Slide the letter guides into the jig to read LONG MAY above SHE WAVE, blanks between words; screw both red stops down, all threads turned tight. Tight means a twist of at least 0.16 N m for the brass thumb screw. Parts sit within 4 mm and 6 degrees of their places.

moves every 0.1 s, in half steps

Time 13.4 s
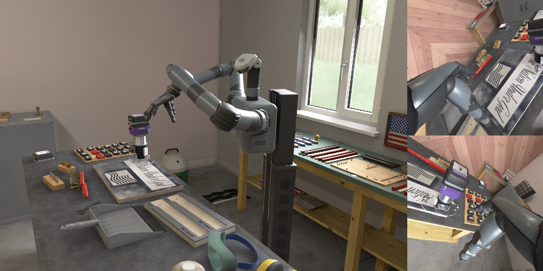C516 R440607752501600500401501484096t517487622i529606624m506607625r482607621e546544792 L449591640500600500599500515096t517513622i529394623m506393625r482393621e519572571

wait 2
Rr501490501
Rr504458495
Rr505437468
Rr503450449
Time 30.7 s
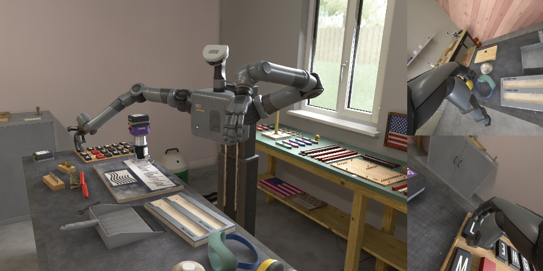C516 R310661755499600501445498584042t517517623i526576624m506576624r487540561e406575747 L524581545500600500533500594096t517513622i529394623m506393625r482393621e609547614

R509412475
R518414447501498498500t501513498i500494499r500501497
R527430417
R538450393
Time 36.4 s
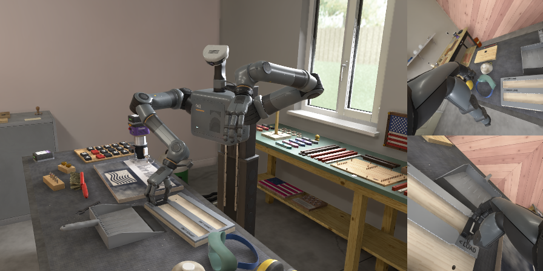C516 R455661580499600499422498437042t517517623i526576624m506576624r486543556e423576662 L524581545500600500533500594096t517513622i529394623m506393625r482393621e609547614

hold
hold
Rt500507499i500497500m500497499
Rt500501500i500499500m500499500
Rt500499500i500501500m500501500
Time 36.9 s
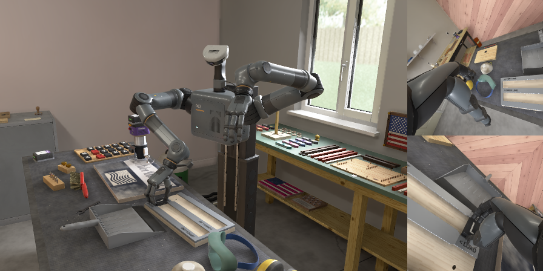C516 R455661579499600499422498437044t517516624i526577624m506576624r486543556e423576662 L524581545500600500533500594096t517513622i529394623m506393625r482393621e609547614

Rt500498500i500502500m500502500
Rt500498500i500502500m500502500
Rt500497500i500503500m500503500
Rt500497500
hold
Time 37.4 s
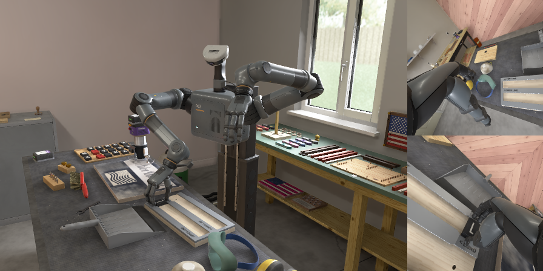C516 R455661580499600499422498437051t517512624i527580624m506580624r486543556e423576662 L524581545500600500533500594096t517513622i529394623m506393625r482393621e609547614

hold
hold
R500496500
R500488500
R499462502500502500500m500501500r500499503
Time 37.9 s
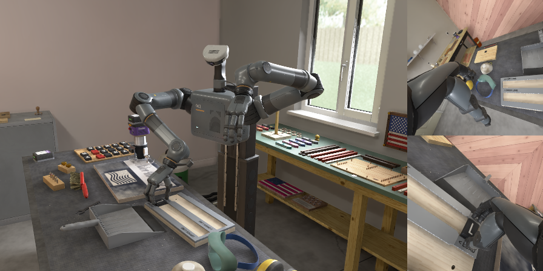C516 R455660580499600499422498437052t517512624i527580624m506580624r486543556e423576662 L524581545500600500533500594096t517513622i529394623m506393625r482393621e609547614

R498428506500506500500r500499505e492458512
R493404517500520500500i500501500r500499505e492444516
R486396536500540500500r500499506e493446517
R472406560502556501500r500499505e490452522
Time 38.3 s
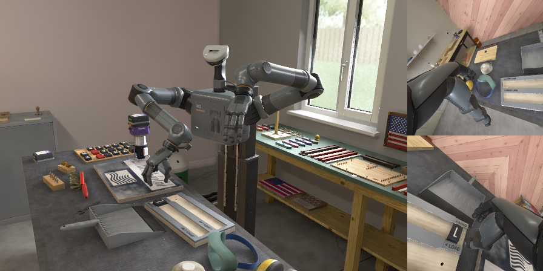C516 R453642583498600498414498449053t517512623i527581624m506581624r487541562e421566665 L524581545500600500533500594096t517513622i529394623m506393625r482393621e609548614

R456420584502566501500r500499504e480460534
R442436598503568499500e472464546
R434448603503564499500e471456558
R427454605502556501500e473444569
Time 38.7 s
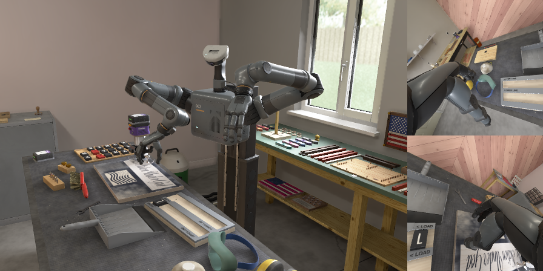C516 R442628602498600500400498494053t517512623i527581624m506581624r487540566e416557675 L524581545500600500533500594096t517513622i529394623m506393625r482393621e609548614

R425462606502548501500e480434580
R422468607503542499500e481442590
R419472607503540499500
R417476606502536501500
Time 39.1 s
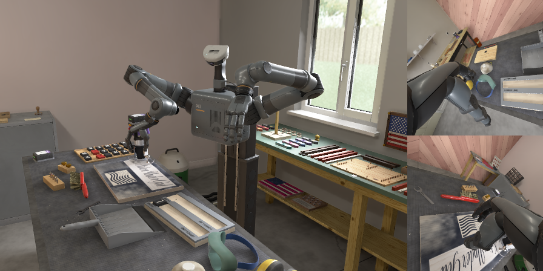C516 R426620625498600500404498526053t517512623i527581624m506581624r487540566e410546695 L525581545500600500533500594096t517513622i529394623m506393625r482393621e609548614

R414482604502532501500
R412486603503528499500
R411490604503526499500e494506614
R411492602502524501500e502508612
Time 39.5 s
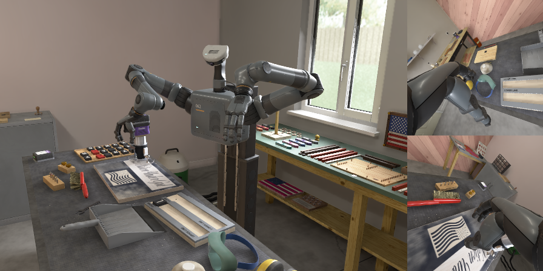C516 R405617649499600501412498548053t517512623i527581624m506581624r487540566e407547719 L524581545500600500533500594096t517513622i529394623m506393625r482393621e609548614

R412492600502522501500e510516608
R409496601502520501500e516522602
R407500599500518500500
R407502597500518500500
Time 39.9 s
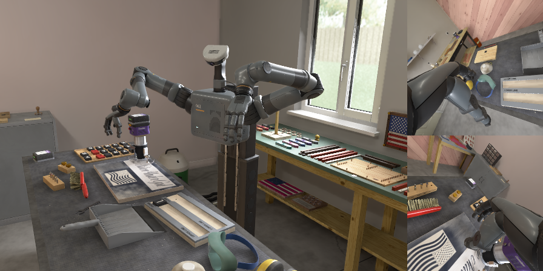C516 R385616670499600501420499560053t517512623i527581624m506581624r487540566e410551742 L524581545500600500533500594096t517513622i529394623m506393625r482393621e609547614

R407504597502516501500
R408506595502516501500
R408510595502514501500
R408512595502514501500
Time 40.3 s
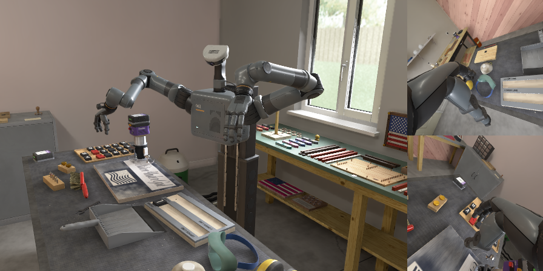C516 R365617691500600502427498568053t517512623i527581624m506581624r487540566e416556756 L524581545500600500533500594096t517513622i529394623m506393625r482393621e609547614

R408516595501514503500
R410520596499512502500
R411522597499510502500
R416526598499510502500
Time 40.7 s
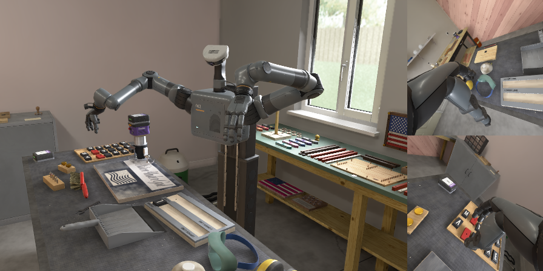C516 R346622711500600502433498575053t517512623i527581624m506581624r487540566e420559762 L524581545500600500533500594096t517513622i529394623m506393625r482393621e609547614

R419530600501510503500
R424536603502510501500
R432540606500508500500
R441548607499508502500
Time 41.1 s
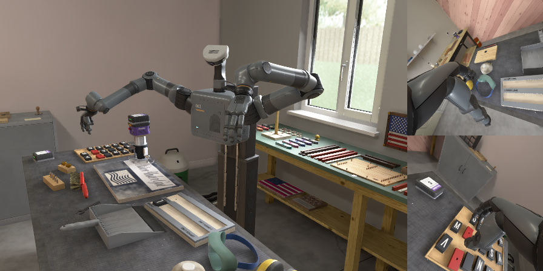C516 R331630734500600502439498579053t517512623i527581624m506581624r487540566e420560763 L524581545500600500533500594096t517513622i529394623m506393625r482393621e609547614

R452558612501506503500
R464572613501504503500
R473586609
R483590594499502502500
